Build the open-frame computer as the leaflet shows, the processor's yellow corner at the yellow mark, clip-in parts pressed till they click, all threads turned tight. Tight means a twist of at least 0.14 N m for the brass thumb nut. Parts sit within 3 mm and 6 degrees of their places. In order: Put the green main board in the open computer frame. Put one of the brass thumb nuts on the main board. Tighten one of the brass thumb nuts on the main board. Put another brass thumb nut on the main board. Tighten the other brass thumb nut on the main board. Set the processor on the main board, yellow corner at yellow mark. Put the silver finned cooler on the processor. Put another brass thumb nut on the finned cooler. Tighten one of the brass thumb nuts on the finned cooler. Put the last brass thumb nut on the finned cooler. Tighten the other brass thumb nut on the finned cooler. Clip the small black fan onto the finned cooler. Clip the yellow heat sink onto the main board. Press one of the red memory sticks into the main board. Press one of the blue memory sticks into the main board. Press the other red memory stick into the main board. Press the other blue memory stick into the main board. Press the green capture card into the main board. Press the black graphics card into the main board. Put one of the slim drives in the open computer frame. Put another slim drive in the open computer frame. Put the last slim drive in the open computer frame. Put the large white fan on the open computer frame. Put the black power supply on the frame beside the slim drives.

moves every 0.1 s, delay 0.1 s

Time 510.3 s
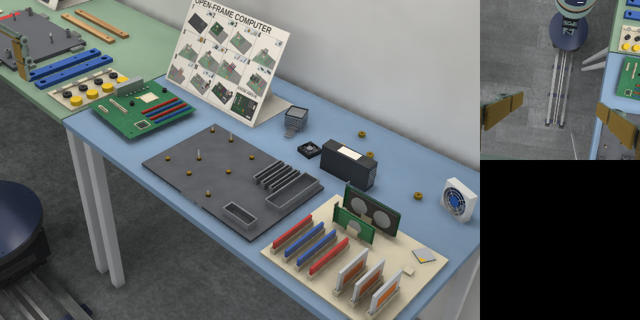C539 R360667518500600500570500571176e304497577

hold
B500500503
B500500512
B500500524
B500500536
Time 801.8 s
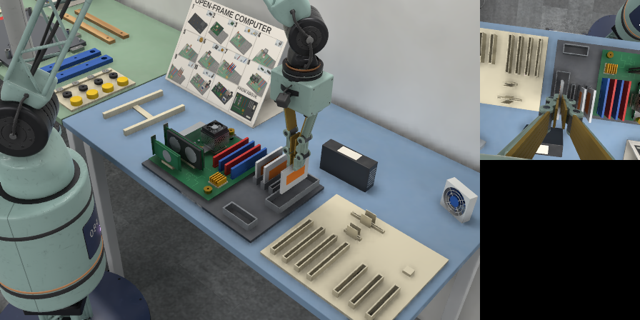C539 R534713523501600498430502571006e459537520

R493502516
R497500507
R500500502
hold
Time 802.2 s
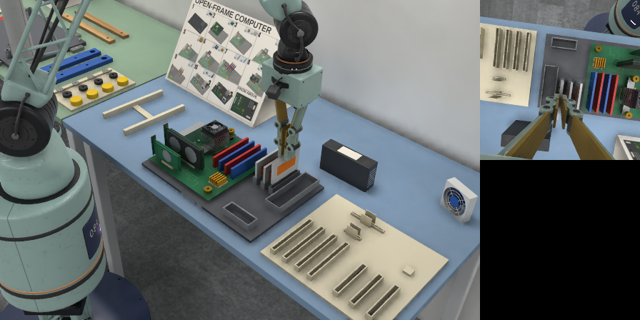C539 R531714529500600500430500571006e458537521

hold
hold
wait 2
R500501500
R500504500500499500500
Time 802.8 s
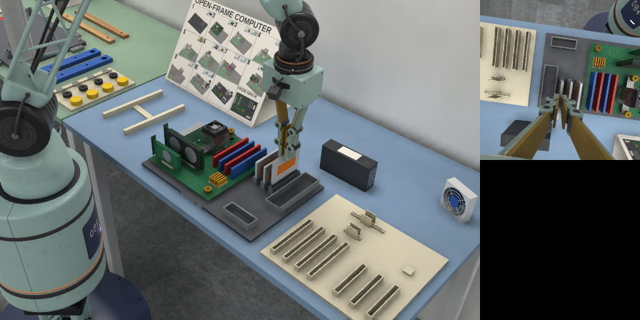C539 R531714529500600500430500571006e459537521

R500507500
R500510500
R500512500
R500514500
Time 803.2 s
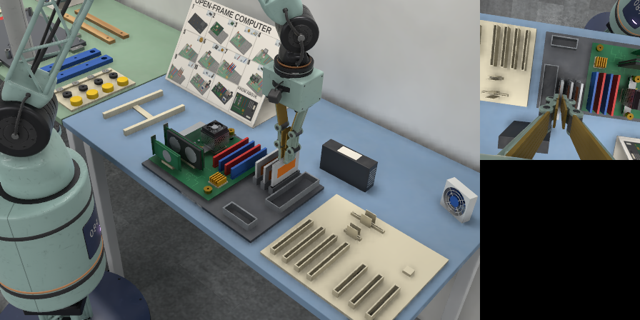C539 R531717529500600500429500570006e461538521

R500512500
R500509500
R500504500
R500502500
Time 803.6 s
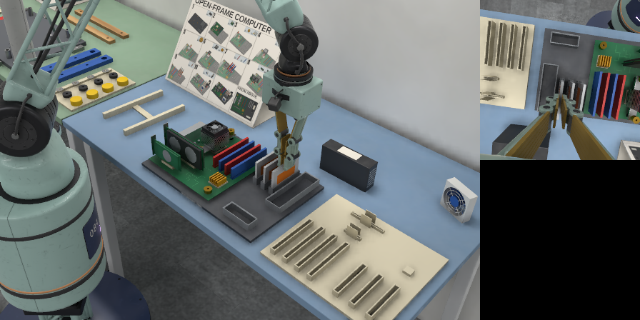C539 R531722529500600500429500570006e464540522

hold
hold
R500501500500500500510
R500501500500500500507
hold
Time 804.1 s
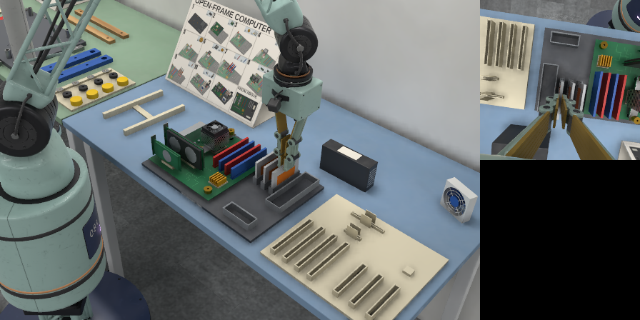C539 R531722529500600500429500570006e465540522

hold
hold
hold
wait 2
R500496500
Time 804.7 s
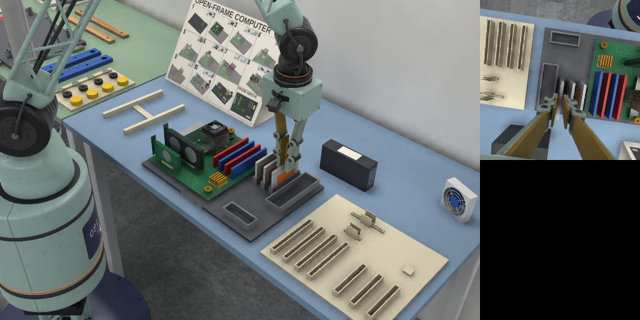C539 R531722529500600500429500570013e465541522

R500492500
R500484500
R502480500
R510478498500501500500
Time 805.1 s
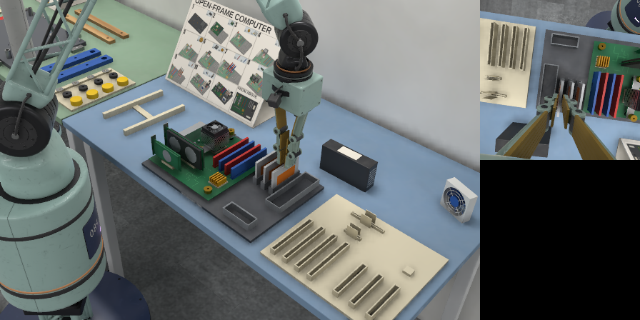C539 R531718529500600500429500570013e462539521

R521481496500502500540
R534489493500503501540
R544495490500504501540
R551501488499505500540
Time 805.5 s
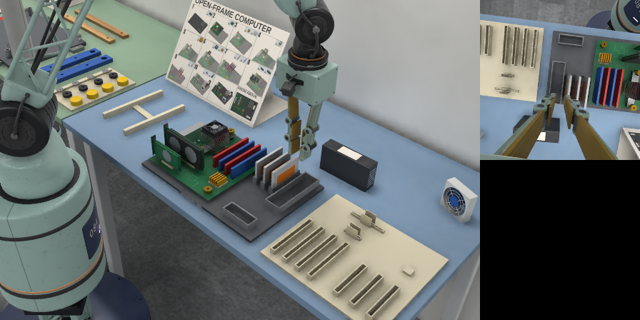C539 R541711527500600500431500573032e461538520

R554501488499506499540
R555502489500506499540
R555503487500505499528
R555503487500505498500
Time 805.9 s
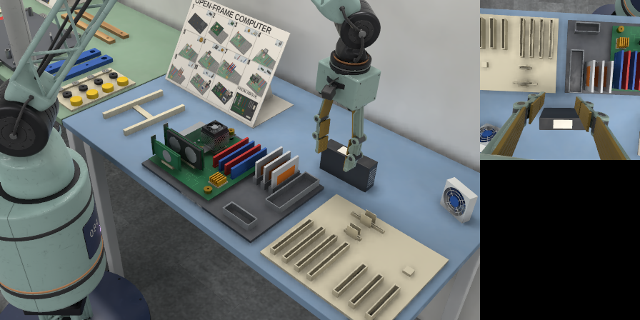C539 R563711523498600500437498578089e475547518

R555503488499505498500
R555503488499505498500
R555503488499505498500
R555503488500505497500
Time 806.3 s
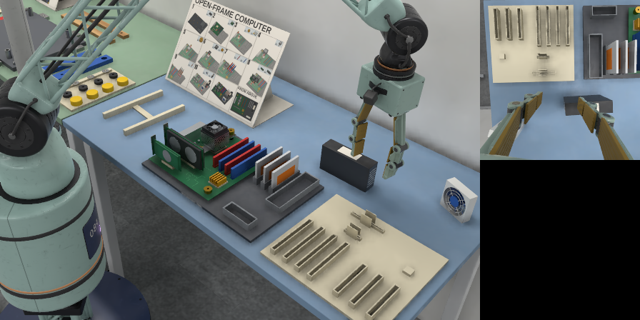C539 R589712517497600500444498583096e493562515

R555503488500505497500
R555503488499505497500
R556503488499505497500
R556503488500506497500
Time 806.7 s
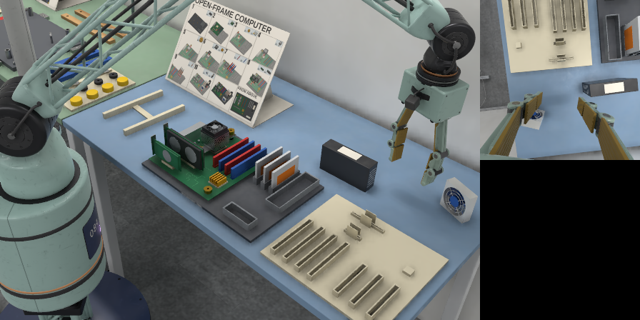C539 R609712513498600500449499586096e503573513

R555503487500505497500
R550504489500505498500
R543503491499504498500
R531503494499503497500
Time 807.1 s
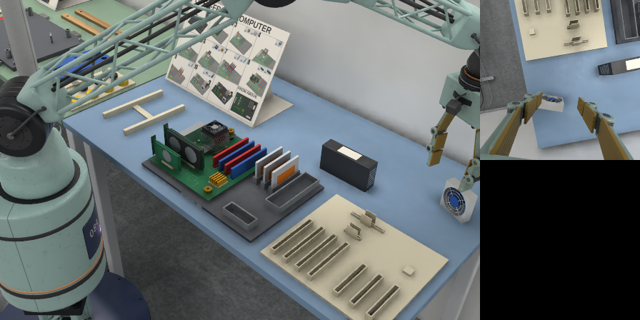C539 R630713508497600501455498590096e517593510

R520502496
R510501498
hold
hold
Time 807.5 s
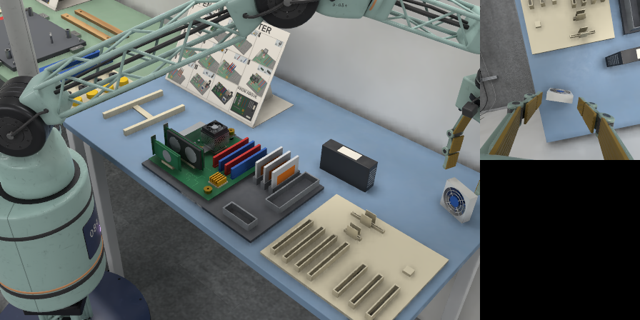C539 R637713507499600500457500590096e523603509

hold
hold
hold
hold
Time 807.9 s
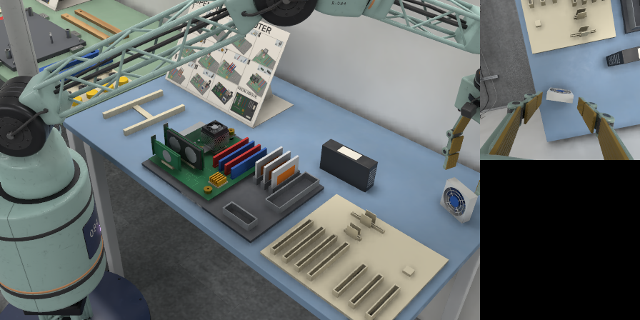C539 R637713507500600500457500590096e522602509

R500502500
R500505500
R501511500500501500500
R501515500
R500519500
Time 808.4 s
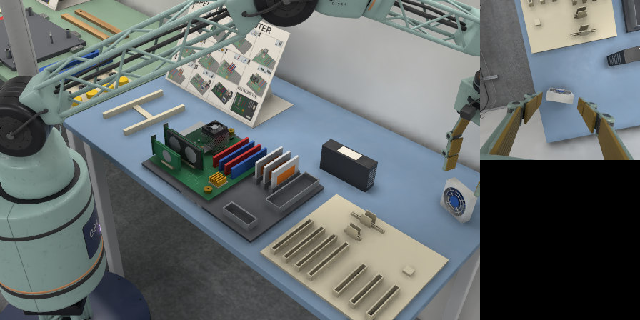C539 R637715507500600500457500590096e522602509

R500519499
R500517499
R500512500
R500507500
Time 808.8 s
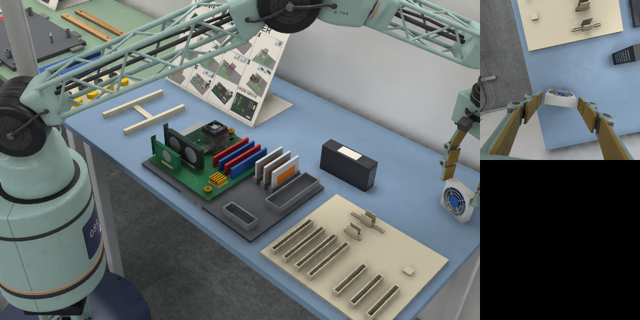C539 R637723506500600500458500591096e524606509

R500504500
hold
hold
hold
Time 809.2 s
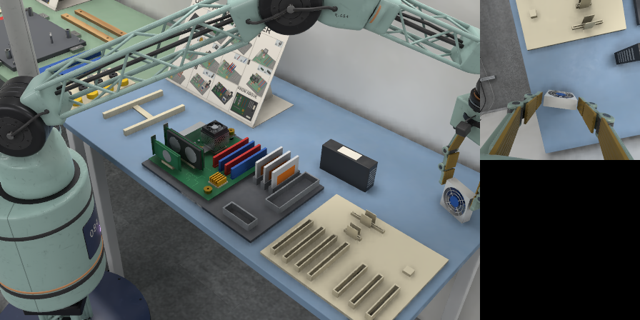C539 R637725506500600500458500591096e524606509

R500500500500500500460
R500500500500500500460
R500500500500500500460
R500500500500500500460
R500500500500500500460
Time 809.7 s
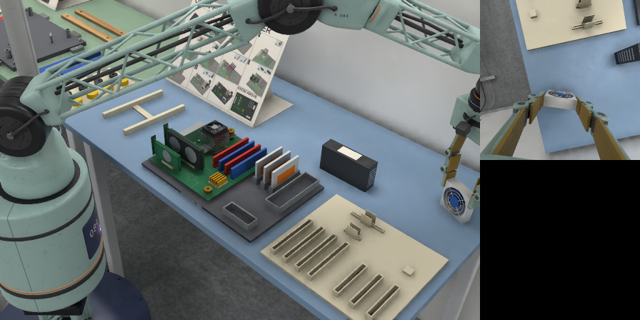C539 R637725506500600500458500591080e524606509

R500500500500500500490
R500500500500500500490
R500500500500500500490
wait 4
R500496500
R500492500
R498485500
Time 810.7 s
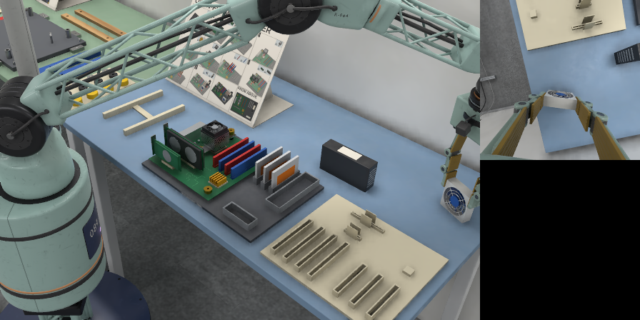C539 R637724506500600500458500591079e524605509

R493481500
R483479499500499500500
R472482498500497500500
R459488497500496501500
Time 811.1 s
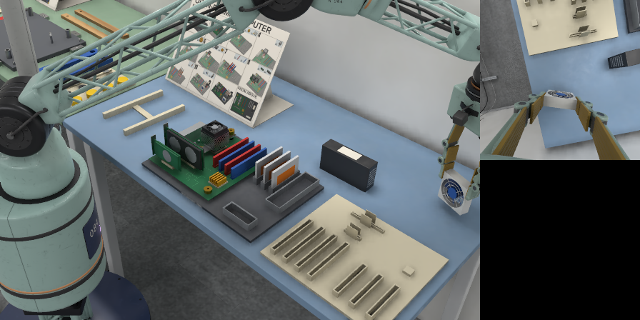C539 R633717506501600500457501590079e521599509

R450492496500497501500
R445495496500497502500
R444495496500496502500
R444496496500496503500
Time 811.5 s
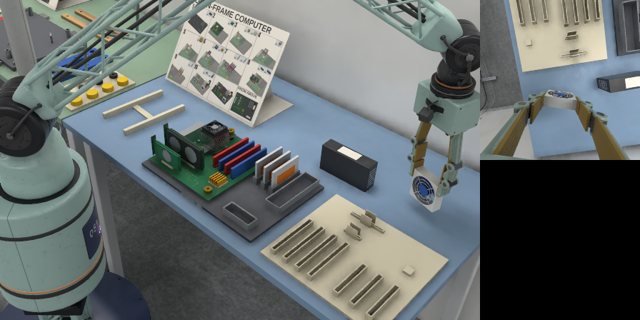C539 R609715504503600500451502587079e503574508

R444496496500496503500
R444496496501496503500
R444497496500496503500
R445498496500496503500
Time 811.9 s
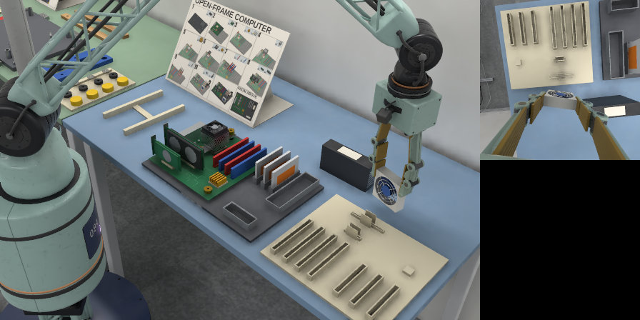C539 R589713503503600500447501585079e492562507

R445499497500496503500
R445499496500496503500
R444499496500496503500
R444500496500496503500
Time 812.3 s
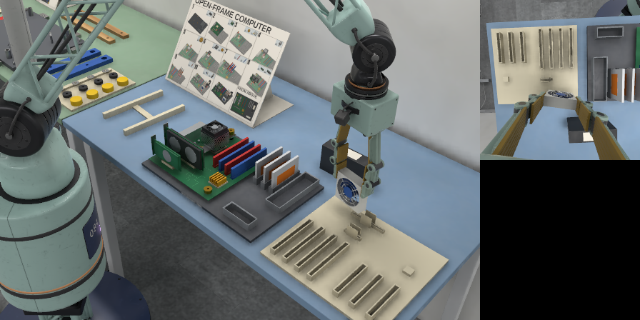C539 R565713501503600500442502581079e478550507

R445500496500496503500
R445500496500496503500
R445500496500496503500
R445501496500496502500
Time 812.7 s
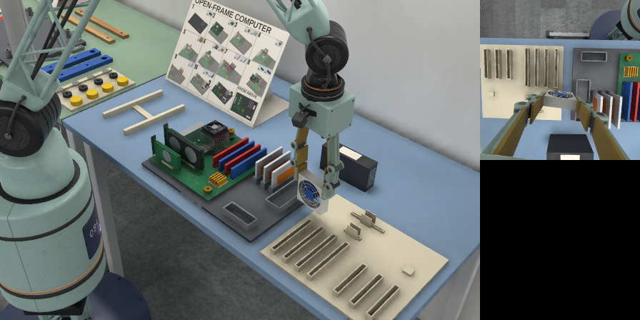C539 R542713499502600500437501578079e465541506

R445501496500496502500
R444500496500496503500
R446500496500496503500
R450500497500496503500
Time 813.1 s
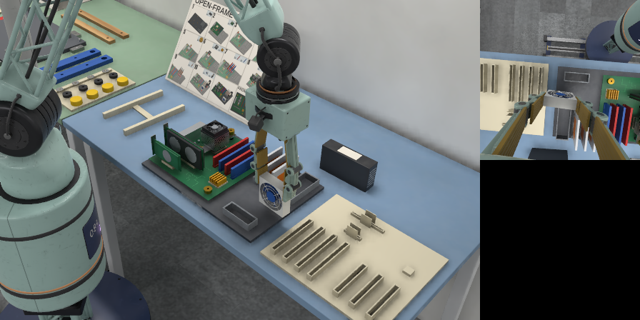C539 R519714498502600500433501574079e452533505

R458501497500497502500
R470500498500498502500
R482500498
R492500499500499503500
